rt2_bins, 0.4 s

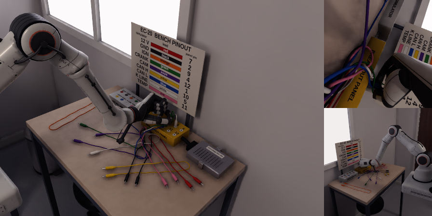R 828 -149 74, 69 -67 -29, 70 72 0, 0, tips 22 54 155, 26 78 158, 9 65 88, -14 61 79, -32 60 72. Base. Camera 54 -709 778, 64 52 -57, 66 -75 6

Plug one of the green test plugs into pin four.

0 128 128 127 128 128 128 255 128 128 128 128 128 128 128 127 128 128 128 128 128 128 128 128 128 128
